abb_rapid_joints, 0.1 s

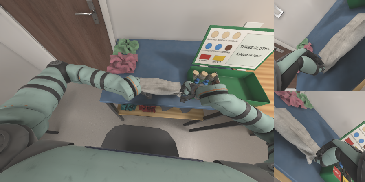R joints 25 59 -32 144 63 -111 101, 383 -215 888, 1 0 -100, 100 0 1, 0, tips 13 35 103, 17 47 105, 3 47 104. L joints 70 37 -75 130 76 -127 144, 386 41 884, 0 0 -100, -100 2 0, 0, tips 14 -36 104, 18 -47 105, 5 -42 103. Torso joints 236. Base. Head 6 54. Camera 132 6 1341, 46 6 -88, 10 -99 -1
T_ROB_R: MoveAbsJ [25.2,58.6,-31.6,143.6,63.3,-111.3,100.7], vmax, fine, tool0;
T_ROB_R: g_MoveTo 0.0;
T_ROB_R: Set_thumb [13.0,34.9,103.4];
T_ROB_R: Set_index [16.8,46.9,104.9];
T_ROB_R: Set_middle [3.5,46.6,104.4];
T_ROB_L: MoveAbsJ [69.6,37.3,-75.0,130.4,76.0,-126.5,144.0], vmax, fine, tool0;
T_ROB_L: g_MoveTo 0.0;
T_ROB_L: Set_thumb [13.5,-35.7,103.5];
T_ROB_L: Set_index [17.8,-46.9,104.8];
T_ROB_L: Set_middle [4.6,-42.3,103.2];
Set_torso [235.6];
Set_base [0.0,0.0,0.0];
Set_head [5.8,54.4];

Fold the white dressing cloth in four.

T_ROB_R: MoveAbsJ [16.2,37.0,-16.0,144.3,65.6,-129.0,88.8], vmax, fine, tool0;
T_ROB_R: Set_thumb [17.0,63.6,87.2];
T_ROB_R: Set_index [16.5,26.5,94.6];
T_ROB_R: Set_middle [3.5,37.0,99.5];
T_ROB_L: MoveAbsJ [71.3,37.6,-74.6,131.9,79.3,-128.6,146.4], vmax, fine, tool0;
T_ROB_L: Set_thumb [17.5,-64.3,87.3];
T_ROB_L: Set_index [16.2,-26.6,94.4];
T_ROB_L: Set_middle [4.3,-35.8,99.6];
Set_torso [234.8];
Set_base [0.0,0.1,0.0];
